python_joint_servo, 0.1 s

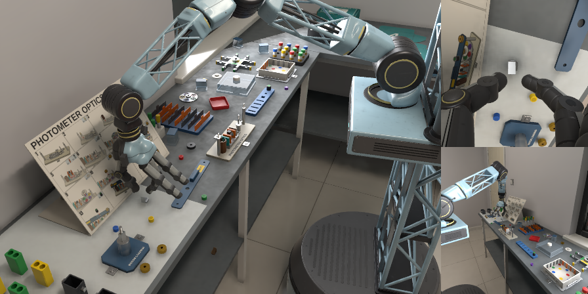R joints -5 63 46 76 -44 63 -124, 736 411 62, -7 0 -100, -100 -1 7, 21, tips 0 -23 176, 30 122 159, 0 21 178, -30 122 159. Torso joints 493. Base. Camera 255 1297 888, 22 -79 -58, -97 -25 -1
arm.servo_j([-0.088, 1.092, 0.810, 1.333, -0.759, 1.103, -2.160])
arm.gripper.move(0.021)
arm.move_thumb(0.000, -0.023, 0.176)
arm.move_index(0.030, 0.122, 0.159)
arm.move_middle(0.000, 0.021, 0.178)
arm.move_ring(-0.030, 0.122, 0.159)
torso.move(0.493)
base.move(0.000, 0.000, 0.000)

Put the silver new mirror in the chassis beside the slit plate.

arm.servo_j([-0.088, 1.111, 0.800, 1.335, -0.764, 1.077, -2.155])
arm.move_index(0.030, 0.125, 0.157)
arm.move_ring(-0.030, 0.126, 0.156)
base.move(0.000, 0.000, -0.001)
